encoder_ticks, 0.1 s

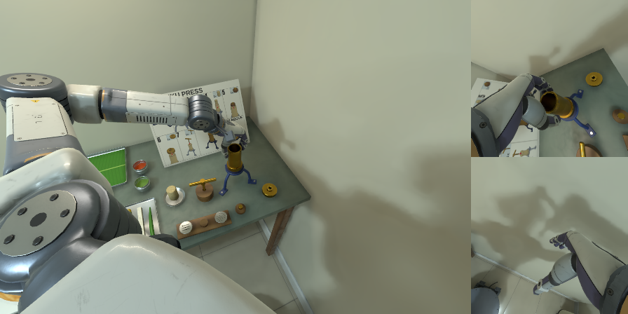R joints 10 138 50 138 -55 85 -84, 290 -200 516, 0 0 -100, 87 -50 0, 96, tips 15 -12 123, 21 106 124, 4 106 125, -13 107 122, -28 104 102. L joints 94 82 -112 116 60 -42 37, 495 363 181, -1 0 -100, -98 19 1, 53, tips 15 -13 124, 24 -81 126, 6 -80 126, -10 -40 66, -21 -39 59. Torso joints 773. Base. Head 39 47. Camera 112 50 684, 53 42 -74, 62 -78 0
2160,3616,2616,3619,1427,3017,1097,96,15,-12,123,21,106,124,4,106,125,-13,107,122,-28,104,102,3112,2980,778,3372,2734,1571,2470,53,15,-13,124,24,-81,126,6,-80,126,-10,-40,66,-21,-39,59,773,0,0,2048,2488,2587

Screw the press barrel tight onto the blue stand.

2159,3616,2615,3620,1426,3015,1098,96,15,-12,123,21,106,124,4,106,125,-13,107,122,-28,104,102,3103,2945,779,3416,2569,1426,2820,53,15,-13,124,24,-82,125,7,-80,126,-10,-40,66,-21,-39,59,774,0,0,2048,2488,2587
